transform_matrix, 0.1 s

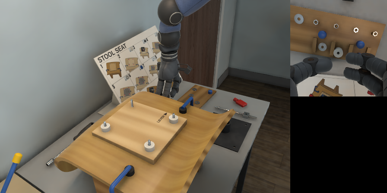R 293 -895 65, 0 0 -100, 75 67 0, 21, tips 0 -23 159, 15 21 161, -15 20 160. Base. Camera 601 -107 625, -21 -81 -54, -95 29 -7
matrix: -0.666 0.746 -0.004 0.293 0.746 0.666 0.005 -0.895 0.006 0.000 -1.000 0.065; gripper: 0.021; thumb: 0.000 -0.023 0.159; index: 0.015 0.021 0.161; middle: -0.015 0.020 0.160
base: 0.000 0.000 0.000

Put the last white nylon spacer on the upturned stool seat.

matrix: -0.665 0.747 -0.004 0.292 0.747 0.665 -0.001 -0.896 0.002 -0.003 -1.000 0.058; index: 0.015 0.022 0.161
